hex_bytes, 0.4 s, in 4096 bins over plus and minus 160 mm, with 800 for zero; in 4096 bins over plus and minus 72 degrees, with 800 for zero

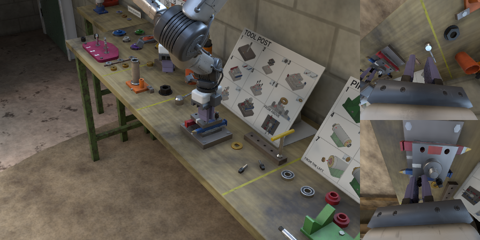R 82 716 1120, -1 100 0, 71 0 70, 11. L -47 639 1332, 0 100 -1, 14 1 99, 24. Base. Camera 818, 0 55 84, 100 1 0

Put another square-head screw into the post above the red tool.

8008008008017FE808C37800800800800800800BFA800800800
